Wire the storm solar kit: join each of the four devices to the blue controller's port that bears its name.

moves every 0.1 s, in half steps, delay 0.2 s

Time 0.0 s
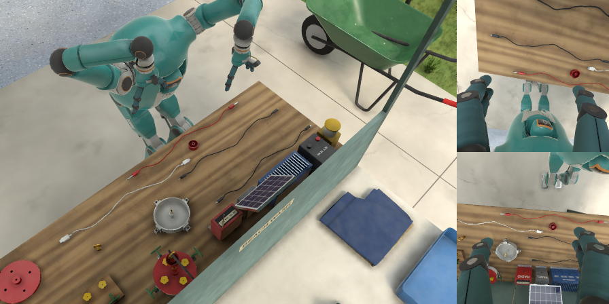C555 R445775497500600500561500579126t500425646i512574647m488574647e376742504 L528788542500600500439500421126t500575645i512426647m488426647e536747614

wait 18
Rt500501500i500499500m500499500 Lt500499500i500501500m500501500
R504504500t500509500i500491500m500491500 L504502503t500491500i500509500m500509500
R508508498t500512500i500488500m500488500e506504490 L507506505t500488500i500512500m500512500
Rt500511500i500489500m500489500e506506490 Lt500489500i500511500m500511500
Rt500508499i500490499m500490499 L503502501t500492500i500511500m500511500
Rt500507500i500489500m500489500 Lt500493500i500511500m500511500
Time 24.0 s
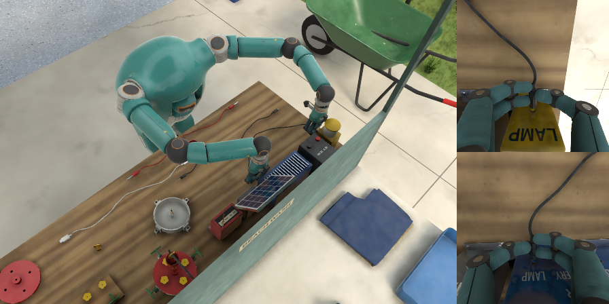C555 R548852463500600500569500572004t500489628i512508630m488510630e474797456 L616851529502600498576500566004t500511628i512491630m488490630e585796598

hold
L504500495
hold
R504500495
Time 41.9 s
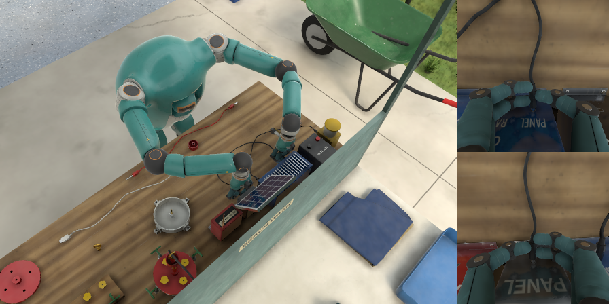C555 R530852445500600500570500572004t500489628i512509630m488510630e456798444 L577851490500600499575500566004t500511628i512492629m488490630e578799564

L504500495
hold
R506500494
R510500490 L510500490
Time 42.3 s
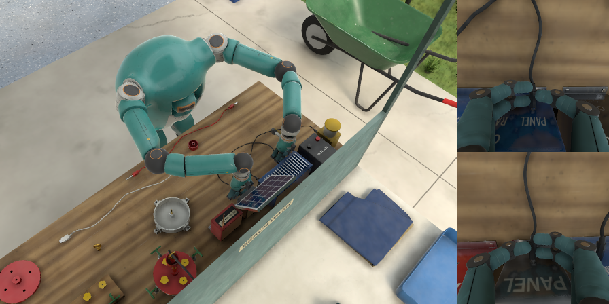C555 R531852445500600500569500572004t500489628i512509630m488510630e456798445 L578851489500600500575500566004t500511628i512492629m488490630e577799564

R514500483 L516500484
R516500480 L519500480
R520502478 L522500478
R517502481
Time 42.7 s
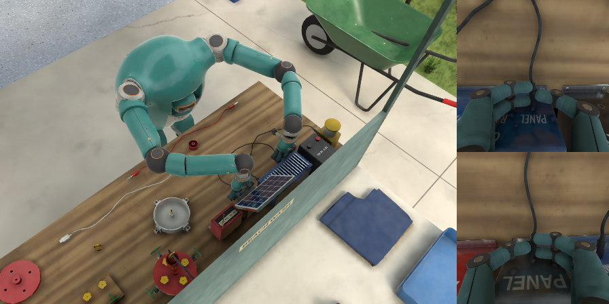C555 R531852444500600500569500572004t500489628i512509630m488510630e457798445 L578851489500600500575500566004t500511628i512492629m488490630e577799563

L516500484
hold
hold
R506502494 L508500493
R498502501 L501500502
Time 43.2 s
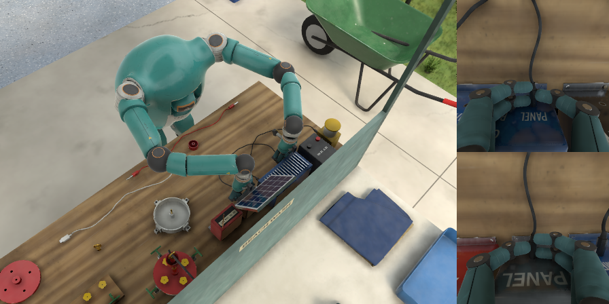C555 R532852443500600500569500572004t500489628i512509630m488510630e458798446 L579851488500600500576500566004t500511628i512492630m488490630e576799561

R497502504 L499500503
hold
hold
hold
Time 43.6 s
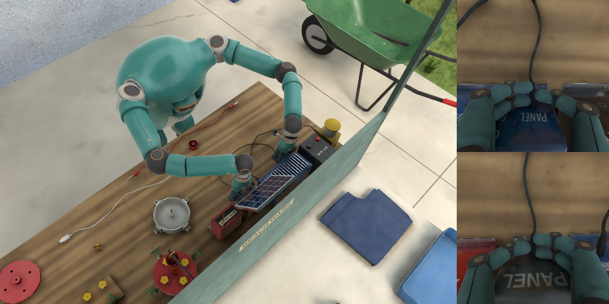C555 R532852443501600500570500572004t500489628i512508630m488510630e457798445 L579851488500600499575500566004t500511628i512492630m488490630e577799563

hold
Rt500514491i500488493m500487493 Lt500486491i500512494m500513493
Rt500506496i500496497m500495496 Lt500494496i500504497m500505497
Rt500497500i500505500m500503499 Lt500503500i500495500m500496500
Rt500493501i500508500m500506500 Lt500507501i500492500m500493500
Rt500493502i500509501m500507501 Lt500507501i500491501m500493500
R500500500t500494502i500506501m500505501 Li500494501
Rt500498500i500502500m500502500 Lt500502500i500498500m500498500
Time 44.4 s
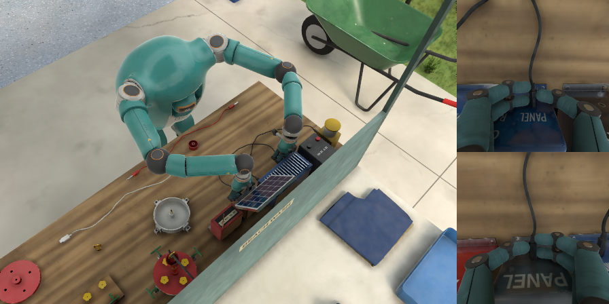C555 R532852443500600500570500572010t500486628i512512630m488513630e457798445 L579851488500600499575500566010t500514629i512488630m488487630e577799563

hold
R498490501t500501500 L498492501t500499500
R492472502 L495476503
R475452505 L486460508
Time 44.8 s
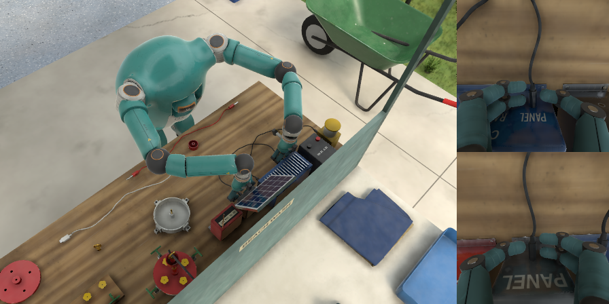C555 R532852444500600500570500572019t500481629i512517630m488517630e457798445 L579851488500600499575500566019t500519629i512483630m488483630e577799563

R452440504 L472448515500498500500
R433440503501506502500e440464478 L463448520500492500500e505470518
R427448499501514502500 L465458519500480500500
R423462497501524502500 L466470517501472502500
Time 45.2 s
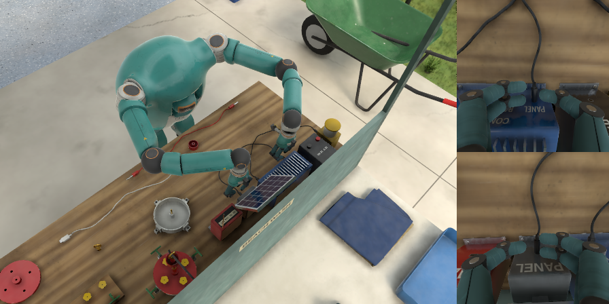C555 R526843444500600500570500572018t500482630i512517630m488517630e452794443 L576843490500600499575500566018t500518629i512483630m488483630e578796564

R424474494500532500500 L465476515501468502500
R423484492501534502500 L460480515502468499500
R423488490503534501500 L459484516502470499500
R423496488503536501500 L458490514501470502500
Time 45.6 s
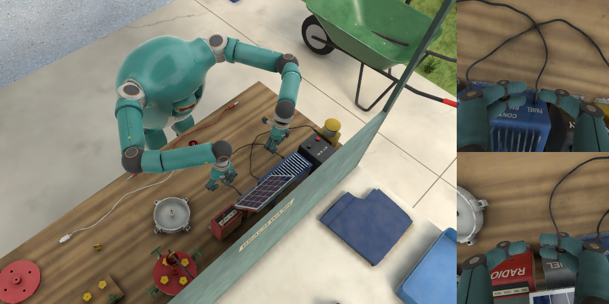C555 R511835444500600500579500562018t500482630i512517630m488517630e436789439 L569837494500600499564501577018t500518629i512483630m488483630e578792567

R422500486501536502500 L458494514501470502500
R422502486501534502500 L455496514500468500500
R422502486500534500500e421484510 L453496514500468500500
R422502486500536500500 L455498514501470502500
